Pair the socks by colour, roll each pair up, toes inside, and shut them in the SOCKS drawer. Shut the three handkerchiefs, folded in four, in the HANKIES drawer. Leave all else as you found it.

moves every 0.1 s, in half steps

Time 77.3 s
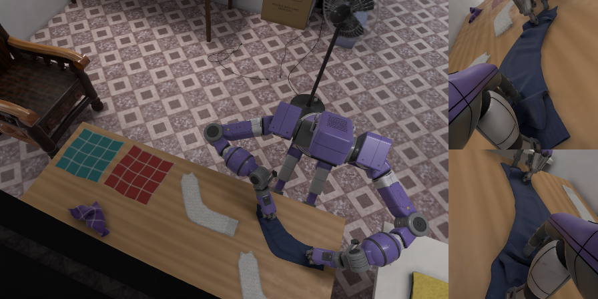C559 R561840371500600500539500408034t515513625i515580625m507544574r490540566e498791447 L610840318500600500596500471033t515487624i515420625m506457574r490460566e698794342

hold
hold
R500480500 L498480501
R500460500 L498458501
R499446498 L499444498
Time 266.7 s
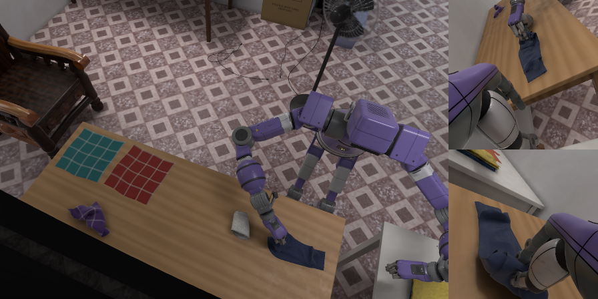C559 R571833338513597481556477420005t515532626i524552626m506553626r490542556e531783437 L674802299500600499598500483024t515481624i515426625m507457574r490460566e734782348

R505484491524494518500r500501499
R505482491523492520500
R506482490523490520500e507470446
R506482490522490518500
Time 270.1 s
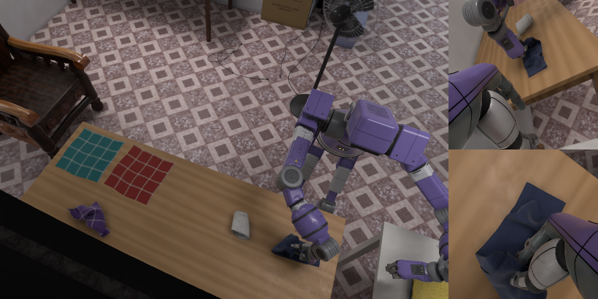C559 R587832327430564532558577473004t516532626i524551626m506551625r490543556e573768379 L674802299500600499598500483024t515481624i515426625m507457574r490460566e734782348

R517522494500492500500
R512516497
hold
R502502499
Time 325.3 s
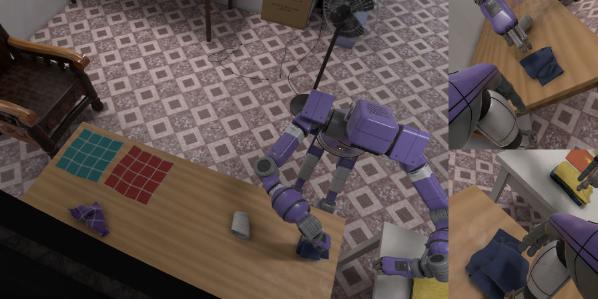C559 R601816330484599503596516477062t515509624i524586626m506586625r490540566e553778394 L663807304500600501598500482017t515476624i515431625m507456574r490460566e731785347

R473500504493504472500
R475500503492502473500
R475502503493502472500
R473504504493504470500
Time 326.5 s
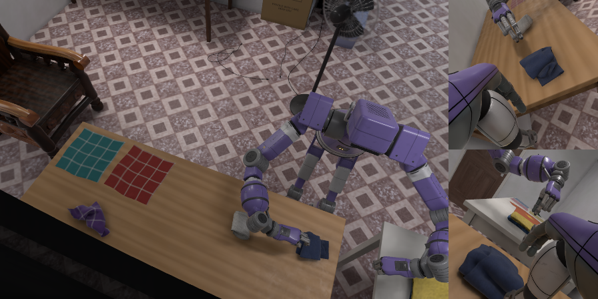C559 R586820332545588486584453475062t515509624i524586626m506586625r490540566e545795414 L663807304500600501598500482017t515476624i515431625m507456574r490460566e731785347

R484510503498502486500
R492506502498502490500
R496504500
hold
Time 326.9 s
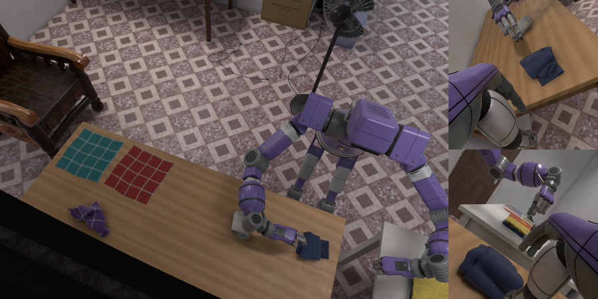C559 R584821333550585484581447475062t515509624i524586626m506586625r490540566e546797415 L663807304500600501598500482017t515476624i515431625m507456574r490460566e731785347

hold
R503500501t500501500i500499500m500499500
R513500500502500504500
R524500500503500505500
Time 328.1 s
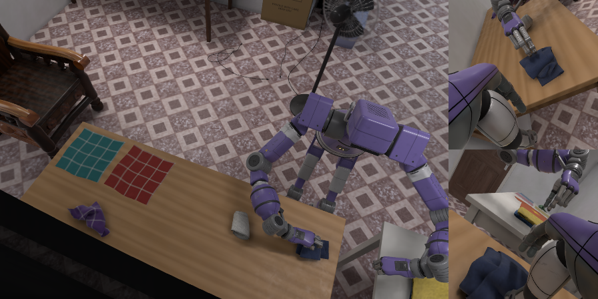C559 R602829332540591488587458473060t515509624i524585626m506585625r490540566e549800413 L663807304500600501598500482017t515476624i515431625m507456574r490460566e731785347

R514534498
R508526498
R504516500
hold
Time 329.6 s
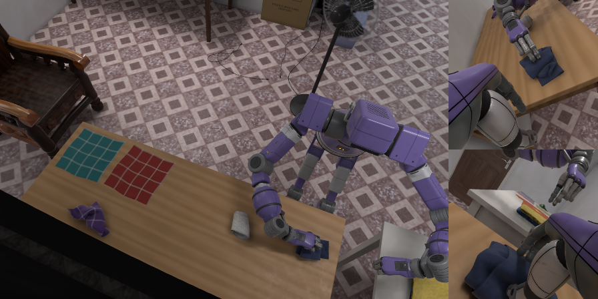C559 R604834331540591488587458473041t515518624i524575626m506574625r490540566e551802412 L663807304500600501598500482017t515476624i515431625m507456574r490460566e731785347

Rt500504500i500494500m500495500
Rt500504500i500494500m500495500
Rt500504500i500494500m500495500
Rt499504500i500494500m500495500
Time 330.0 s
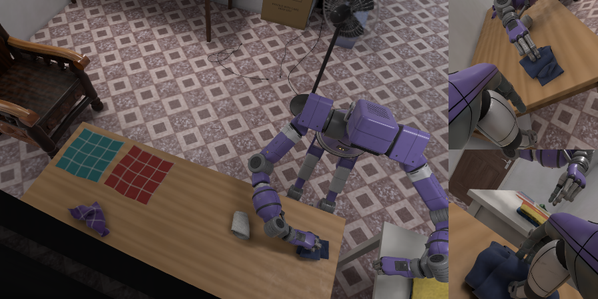C559 R604834331540591488587458473030t516522624i524567626m506568626r490540566e551802412 L663807304500600501598500482017t515476624i515431625m507456574r490460566e731785347

Rt499504500i500494500m500494500
Rt500505500i500494500m500494500
Rt500505500i500493500m500494500
Rt500505500i500493500m500494500
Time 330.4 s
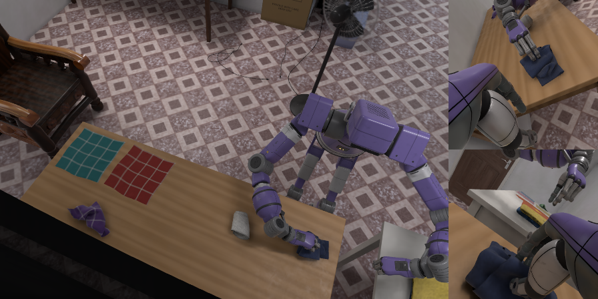C559 R604834331540591488587458473018t515527625i524560626m506561626r490540566e551802412 L663807304500600501598500482017t515476624i515431625m507456574r490460566e731785347

Rt500505500i500493500m500494500
Rt500506500i500492499m500494499
Rt500507499i500492498m500493499
Rt500508499i499492498m500493499
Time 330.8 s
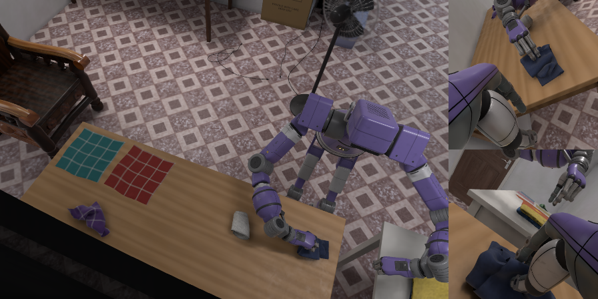C559 R604834331540591488587458473010t515529625i525553626m507555626r490540566e551802412 L663807304500600501598500482017t515476624i515431625m507456574r490460566e731785347

Rt500504499m500493499
Rt500505499i498495499
Rt501511497m499495497
Rt501517496i498494498m499494496r500500497
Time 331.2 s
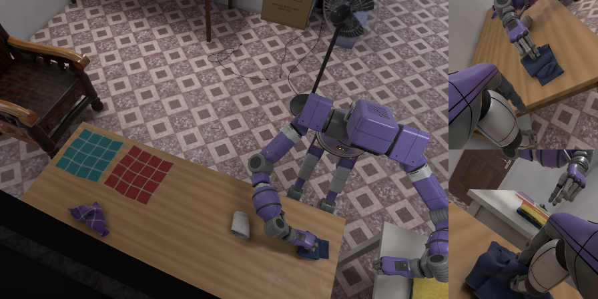C559 R604834331540591488587458473008t515528626i524550626m507552627r490540566e551802412 L663807304500600501598500482017t515476624i515431625m507456574r490460566e731785347

Rt501519495i498493497m499493496
R500502500m499492496r500500497
Rr500500497
R502502499
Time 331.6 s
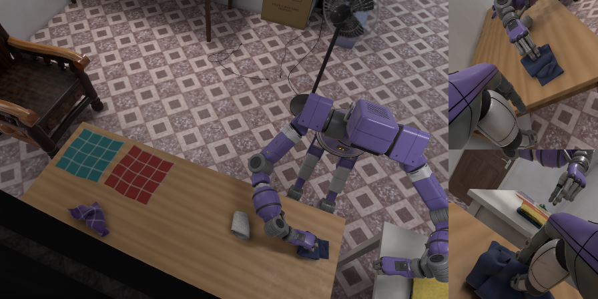C559 R604834331540591488587458473007t515530625i525551626m507552626r490540562e551802412 L663807304500600501598500482017t515476624i515431625m507456574r490460566e731785347

R502502499r500500497
R502504499r500501497
hold
R500502500r500501498
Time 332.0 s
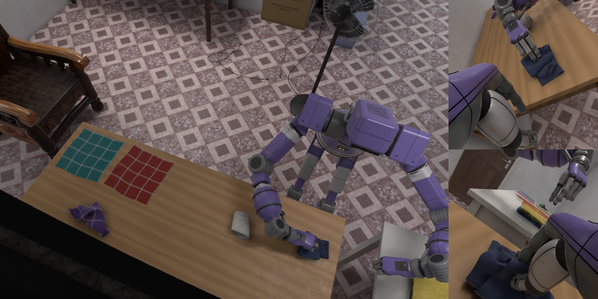C559 R604834331540591488587458473007t515530625i525551626m507552626r490541558e551802412 L663807304500600501598500482017t515476624i515431625m507456574r490460566e731785347

R500502500r500501498
R499504498
Rr500501499
R500502500
R502502499
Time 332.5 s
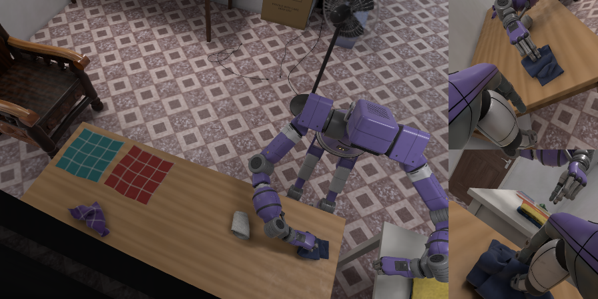C559 R604835331540591488587458473007t515530625i525551626m507552626r490543556e552803412 L663807304500600501598500482017t515476624i515431625m507456574r490460566e731785347

hold
R500502500
R500504500
hold
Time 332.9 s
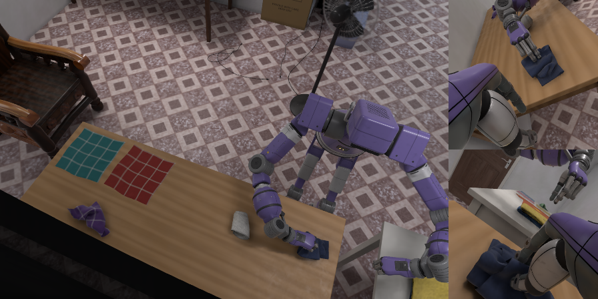C559 R604835331540591488587458473007t515530625i525551626m507552626r490543556e552803412 L663807304500600501598500482017t515476624i515431625m507456574r490460566e731785347

hold
hold
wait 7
R497498499501500506500
R494492501503500512500
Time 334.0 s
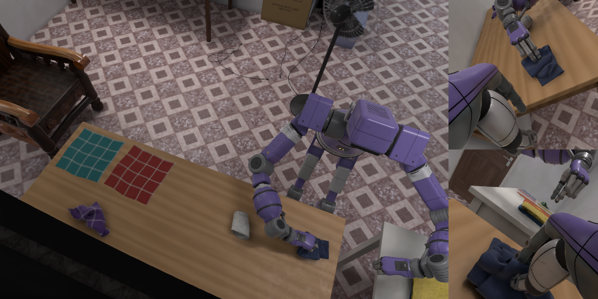C559 R604835331537592488588461473007t515530625i525551626m507552626r490543556e552802412 L663807304500600501598500482017t515476624i515431625m507456574r490460566e731785347

R488488503505500515500
R486486504506500522500
R486482504507500525500
R488482503508500527500
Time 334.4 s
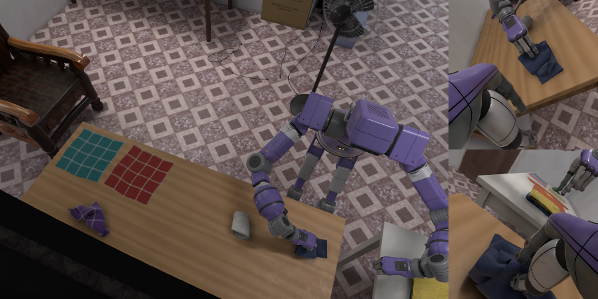C559 R600832332521597493593477471007t515529625i525551626m507552626r490543556e549797410 L663807304500600501598500482017t515476624i515431625m507456574r490460566e731785347

R492486502509500529500
R496486502509500529500
R500488500508498527500e501462473
R500488500509498529500
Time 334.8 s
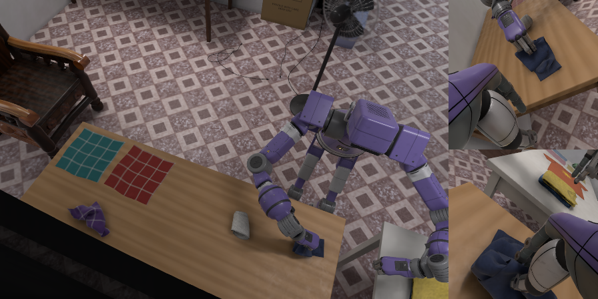C559 R599829332500600500596500471007t515529625i525550626m507552626r490543556e548790405 L663807304500600500598500482017t515476624i515431625m507456574r490460566e731785347

R499488498509498529500
R502490499507498530500
R504492498507498530500
R504494498509498529500
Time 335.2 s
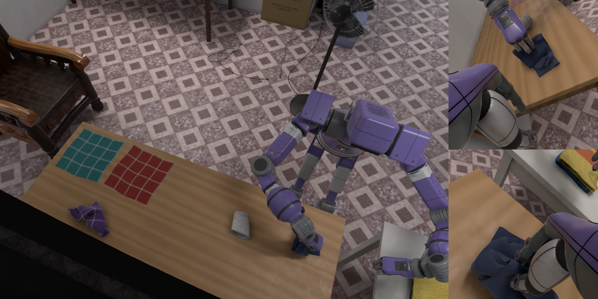C559 R598827333478597506594523473007t515529625i525550626m507551626r490543556e551783398 L663807304500600501598500482017t515476624i515431625m507456574r490460566e731785347

R504496498508498527500
R504498498508498527500
R505500497507498530500
R508502498507498530500
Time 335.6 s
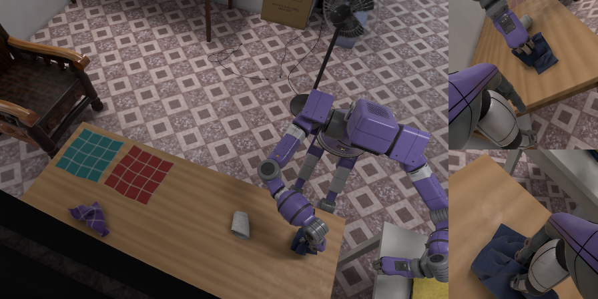C559 R598827332458590511587544477006t515529625i525550626m507551626r490543556e556778392 L663807304500600501598500482017t515476624i515431625m507456574r490460566e731785347

R511504499507498530500
R514506498507496530500
R515508495507496528500
R518510496507498528500
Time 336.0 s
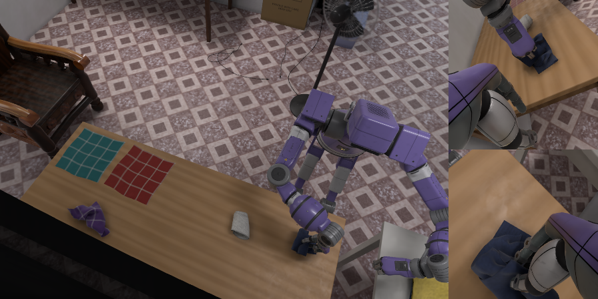C559 R600828332439578515575563481006t515529625i525550625m507551626r490543556e565775385 L663807304500600501598500482017t515476624i515431625m507456574r490460566e731785347

R520512495507498530500
R522514496507498530500
R528518493506498526500
R534524493504496522500
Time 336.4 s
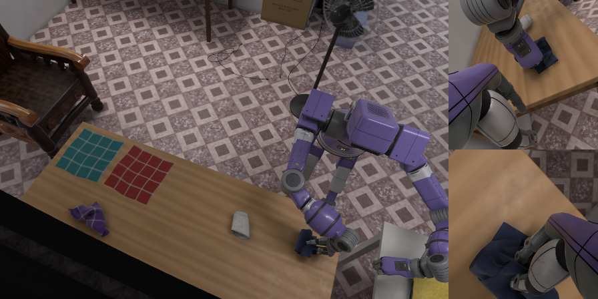C559 R605831331424562517561578486006t515529625i525550625m507551625r490543556e577775378 L663807304500600500598500482017t515476624i515431625m507456574r490460566e731785347

R531524494504496518500
R524520495504498514500
R512512497
hold
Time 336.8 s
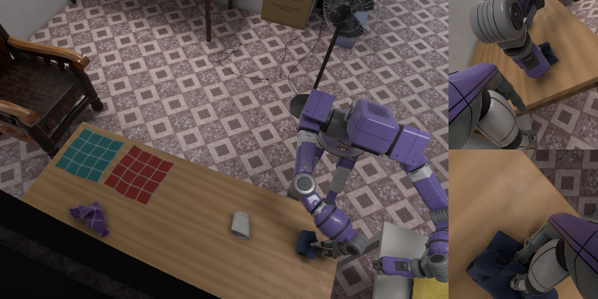C559 R609834330419556518554583489006t515529625i525550625m507551625r490543556e588776376 L663807304500600501598500482017t515476624i515431625m507456574r490460566e731785347

R500500500
hold
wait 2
R504502500
R510502498499498503500
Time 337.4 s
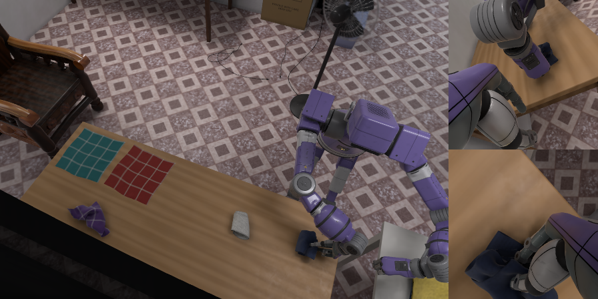C559 R609834330419556518555583489006t515529625i525550625m507551625r490543556e588776376 L663807304500600501598500482017t515476624i515431625m507456574r490460566e731785347

R514502498
R513502498
R513504498
R512504497501498502500
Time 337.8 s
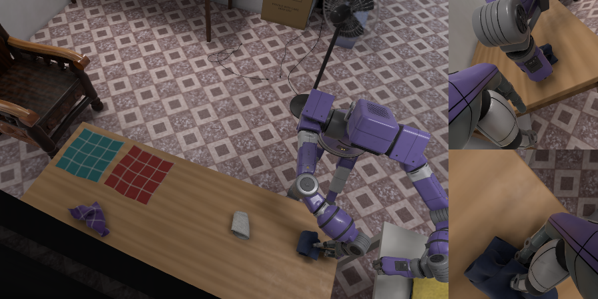C559 R612835329418555517554584489006t515529625i525550625m507551625r490543556e591777375 L663807304500600501598500482017t515476624i515431625m507456574r490460566e731785347

hold
hold
R500500500
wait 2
R503498501m499494497
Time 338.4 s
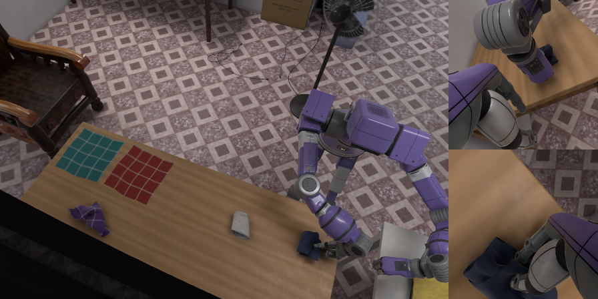C559 R613835329418554516553584489006t515529625i525550625m507551625r490543556e593777375 L663807304500600501598500482017t515476624i515431625m507456574r490460566e731785347

R504496500t501512497i499500500m500500499r500500502
R505494497t501502498i500511501m500511500r500499505
R505494497t500495499i501520501m500518500r500500507
R504494500t500493500i499517500m500516500r500498507
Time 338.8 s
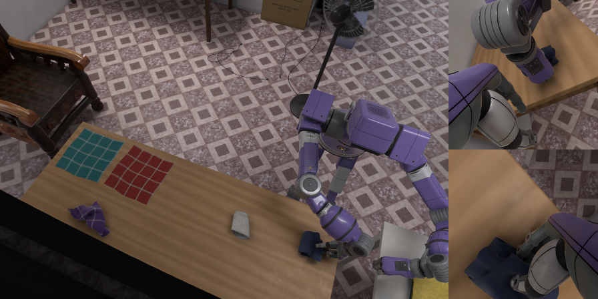C559 R614834329418554516553584489022t515528624i525565627m507565625r490542562e593776375 L663807304500600501598500482017t515476624i515431625m507456574r490460566e731785347

R504496500t500493500i499511499
R502498499t500497500i499503499m500503500r500499503e498492501
Rt500499500i500500499
hold
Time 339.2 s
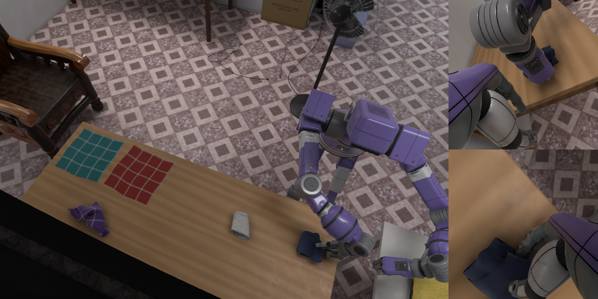C559 R615834329418554516553584489032t515523625i524570625m507571626r490541566e594775374 L663807304500600501598500482017t515476624i515431625m507456574r490460566e731785347

hold
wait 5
R514492498t500495500i500505500m500505500
R526484494499500498500t500489500i500511500m500511500
R524474495498500492500t500486500i500514500m500514500
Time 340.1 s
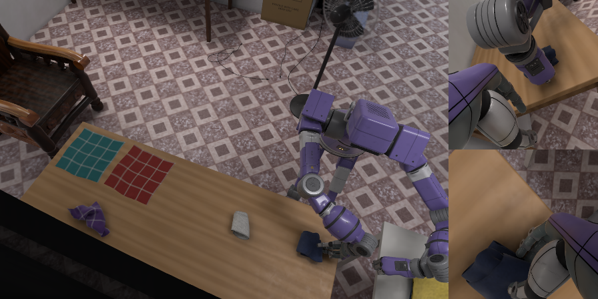C559 R617832328418555516554584489042t515519625i524575625m507576626r490541566e596774374 L663807304500600501598500482017t515476624i515431625m507456574r490460566e731785347

R514468496497502484500
R504466498493504477500
R502466499494504474500e450478506
R500470500494504474500e450474506
